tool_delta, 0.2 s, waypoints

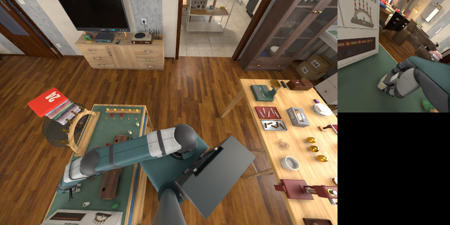R -635 903 -68, 2 100 -6, -99 0 -17, 25, tips 15 26 124, 23 66 125, 6 67 125. Base. Camera 1711, 0 87 50, 100 0 0

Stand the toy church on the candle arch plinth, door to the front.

R503490480500501501485t501513497i499493498m500494498 B500500500
